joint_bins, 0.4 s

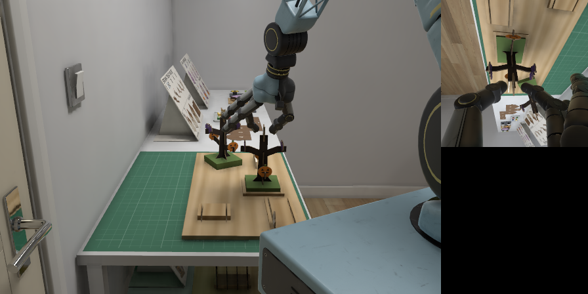R joints 24 35 13 105 -18 18 -64, 796 -172 212, 38 -6 -92, 40 91 10, 27, tips 0 -27 176, 30 113 166, 0 24 178, -30 113 166. Torso joints 585. Camera -169 453 538, 85 -42 -32, -45 -90 0

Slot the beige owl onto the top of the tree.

128 128 128 128 128 128 128 63 128 128 128 128 134 123 128 129 128 128 134 123 128
